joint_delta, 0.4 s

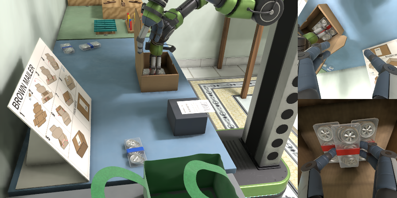R joints -36 30 38 -35 -90 -46, 536 15 838, 10 0 -99, -1 100 0, 48, tips 0 -31 145, 12 33 146, -12 33 147. L joints 1 11 104 -17 -85 -126, 590 220 1053, 10 -27 -96, 61 78 -16, 77, tips 0 48 145, 12 -47 147, -12 -47 147. Torso joints 784. Base. Camera 722 1138 1416, -13 -83 -54, -99 14 2

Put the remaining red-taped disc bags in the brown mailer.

R499494517499491495507t500496500i500504500m500505500 L500500500500500500501t500500500i500500500m500500500 B500500500
